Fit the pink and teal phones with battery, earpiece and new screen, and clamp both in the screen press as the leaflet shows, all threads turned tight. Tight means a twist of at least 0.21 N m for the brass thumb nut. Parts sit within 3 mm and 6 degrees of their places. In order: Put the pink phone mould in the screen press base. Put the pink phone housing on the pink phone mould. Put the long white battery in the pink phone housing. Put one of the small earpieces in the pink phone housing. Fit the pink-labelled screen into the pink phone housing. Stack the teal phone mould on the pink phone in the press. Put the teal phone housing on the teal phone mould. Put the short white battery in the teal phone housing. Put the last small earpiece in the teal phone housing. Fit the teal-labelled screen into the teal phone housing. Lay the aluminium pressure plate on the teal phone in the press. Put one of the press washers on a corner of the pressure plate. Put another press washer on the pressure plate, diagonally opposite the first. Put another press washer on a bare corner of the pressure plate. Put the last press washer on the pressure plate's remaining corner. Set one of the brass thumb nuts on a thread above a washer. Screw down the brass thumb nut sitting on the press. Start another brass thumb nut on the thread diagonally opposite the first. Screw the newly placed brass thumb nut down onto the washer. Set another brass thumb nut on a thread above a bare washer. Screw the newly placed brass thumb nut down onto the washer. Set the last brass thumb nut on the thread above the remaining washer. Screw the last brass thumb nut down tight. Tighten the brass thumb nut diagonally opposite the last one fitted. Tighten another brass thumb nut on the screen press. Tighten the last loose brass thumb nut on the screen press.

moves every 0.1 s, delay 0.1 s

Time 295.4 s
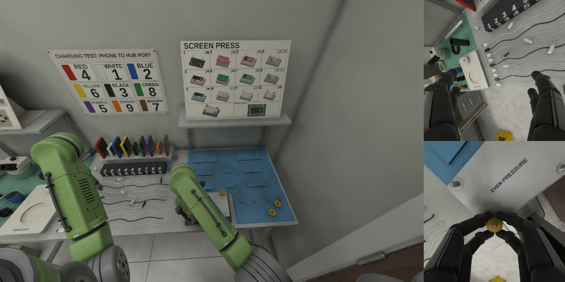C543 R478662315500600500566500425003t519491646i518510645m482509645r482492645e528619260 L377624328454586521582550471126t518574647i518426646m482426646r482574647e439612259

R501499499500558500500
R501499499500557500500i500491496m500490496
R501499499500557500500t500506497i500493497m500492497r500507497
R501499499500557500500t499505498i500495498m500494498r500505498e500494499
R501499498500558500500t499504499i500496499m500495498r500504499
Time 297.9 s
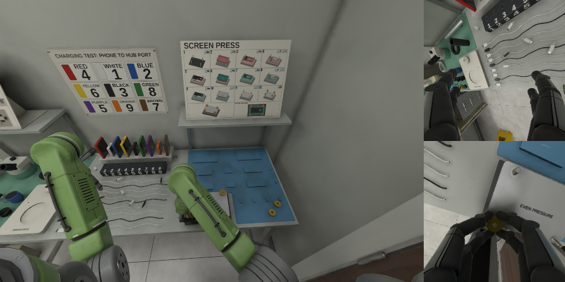C543 R478662315500600500595500532004t519490646i518511646m482510646r482492646e530612259 L377624328454586521582550471126t518574647i518426646m482426646r482574647e440611259

Rt499501500i501500500r501499500
Rt500502500i501498500m501496499r501501500
Rt500502499i500498499m500497499
R501499499500499500500t500501500i500499500m500499500r500501500
R500499499500497500500t500499500i500501500m500501500r500499500
R500500499500493500500t500498500i500502500m500502500
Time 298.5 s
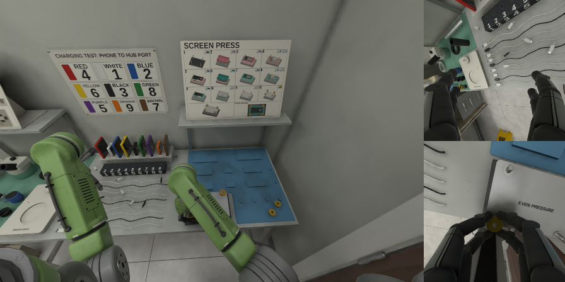C543 R478662315500600500595500532005t519490647i518511646m482511646r482491646e529612259 L377624328454586521582550471126t518574647i518426646m482426646r482574647e440611259

R501500499500486500500i500502500m500502500r500498500
R501499499500469500500t500497500i500503500m500503500r500497500e499509501 Le499500500
R501499499500453500500t500497500m500503500r500497500
R501500499500445501500m500503500
R501499500500443501500
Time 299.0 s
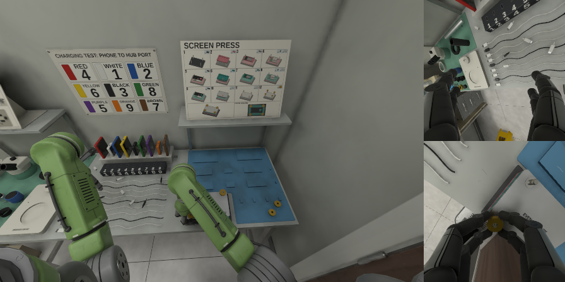C543 R478662315500600500558500582013t519486646i518515646m482514646r482488646e529615259 L377624328454586521582550471126t518574647i518426646m482426646r482574647e440611259

R501499499500442500500i500499500r500498500e498512503 Le500500500
R501499499500442500500m500499500
R501500499500443500500m500499500
R501500499500443500500t500499500m500499500r500499500e499504501
R500499499500443500500i500501500m500501500r500499500
